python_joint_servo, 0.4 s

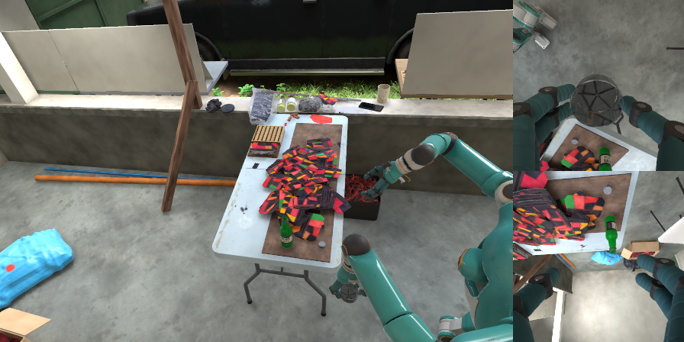R joints 83 71 -32 126 66 -92 -32, 528 -198 379, 70 10 -71, -15 99 0, 85, tips 0 -52 146, 12 50 147, -12 50 147. L joints 115 70 -80 96 -73 93 91, 503 221 313, 1 0 -100, 77 64 1, 49, tips 0 33 145, 12 -33 146, -12 -34 146. Torso joints 446. Base. Camera 453 782 1312, 37 -66 -66, -91 -40 -11
right.servo_j([1.443, 1.245, -0.561, 2.193, 1.157, -1.600, -0.553])
right.gripper.move(0.085)
right.move_thumb(0.000, -0.052, 0.146)
right.move_index(0.012, 0.050, 0.147)
right.move_middle(-0.012, 0.050, 0.147)
left.servo_j([2.002, 1.221, -1.390, 1.672, -1.270, 1.628, 1.590])
left.gripper.move(0.049)
left.move_thumb(0.000, 0.033, 0.145)
left.move_index(0.012, -0.033, 0.146)
left.move_middle(-0.012, -0.034, 0.146)
torso.move(0.446)
base.move(0.000, 0.000, 0.000)

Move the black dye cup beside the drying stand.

right.servo_j([1.445, 1.241, -0.564, 2.189, 1.155, -1.600, -0.554])
right.move_index(0.012, 0.050, 0.146)
right.move_middle(-0.012, 0.050, 0.146)
left.servo_j([2.001, 1.220, -1.390, 1.667, -1.270, 1.627, 1.586])
left.gripper.move(0.034)
left.move_thumb(0.000, 0.025, 0.144)
left.move_index(0.012, -0.026, 0.145)
left.move_middle(-0.012, -0.027, 0.145)
base.move(0.034, 0.023, -0.021)
